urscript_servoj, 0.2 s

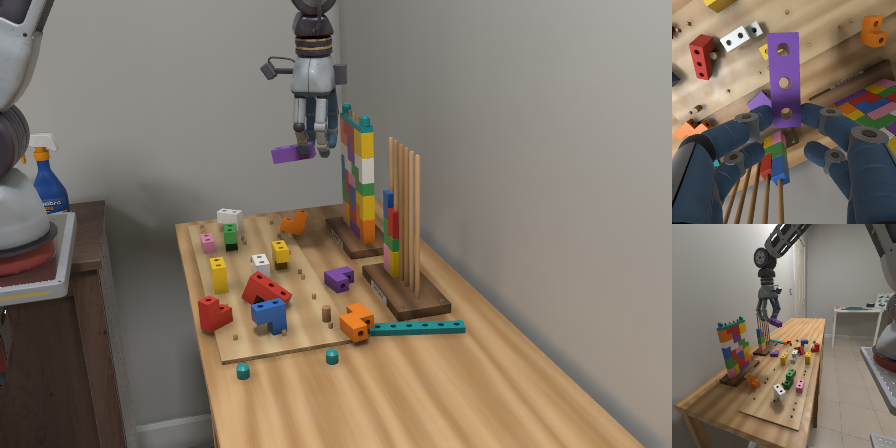R joints 6 22 102 3 56 -70, 787 -42 1081, 0 4 -100, 46 89 4, 17, tips 18 -14 146, 18 19 148, -18 25 147, -18 -26 147. Torso joints 453. Camera 498 -1220 1386, 24 91 -35, 96 -27 -4
servoj([0.1009, 0.3817, 1.7884, 0.0530, 0.9754, -1.2245])
rq_move(220)
set_thumb([0.018, -0.014, 0.146])
set_index([0.018, 0.019, 0.148])
set_middle([-0.018, 0.025, 0.147])
set_ring([-0.018, -0.026, 0.147])
set_torso([0.453])

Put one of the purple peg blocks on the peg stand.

servoj([0.1854, 0.4309, 1.6486, 0.0789, 1.0737, -0.9940])
rq_move(250)
set_thumb([0.018, -0.002, 0.141])
set_index([0.018, 0.002, 0.142])
set_middle([-0.018, 0.026, 0.147])
